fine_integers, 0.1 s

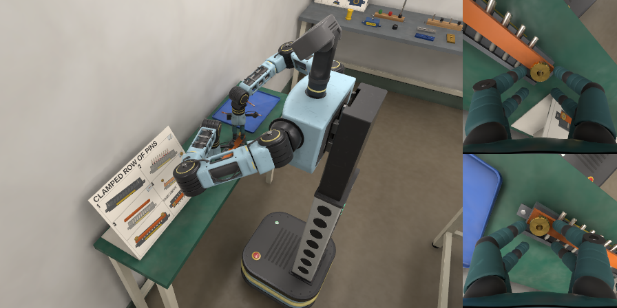R 406 -107 59, 0 0 -100, -57 82 0, 35, tips 18 -26 131, 19 25 131, -19 25 131, -19 -25 131. L 386 130 60, 0 -1 -100, -69 73 0, 36, tips 19 26 131, 19 -26 131, -19 -25 131, -19 25 131. Base. Camera -191 911 1134, 37 -59 -72, -85 -53 1
40632,-10731,5913,-9449,29957,-38,3497,1830,-2569,13107,1857,2548,13132,-1857,2510,13079,-1857,-2493,13073,38594,12963,5951,11605,-29169,80,3573,1876,2602,13104,1857,-2591,13084,-1857,-2507,13086,-1857,2489,13061,0,0,0

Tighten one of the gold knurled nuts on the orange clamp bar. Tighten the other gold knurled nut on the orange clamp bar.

40611,-10680,5967,-10013,29774,-30,3490,1829,-2608,13105,1857,2528,13133,-1857,2459,13062,-1857,-2442,13057,38533,13043,5894,12032,-28984,64,3599,1877,2614,13122,1857,-2599,13078,-1857,-2470,13042,-1857,2442,13059,4,-7,-1
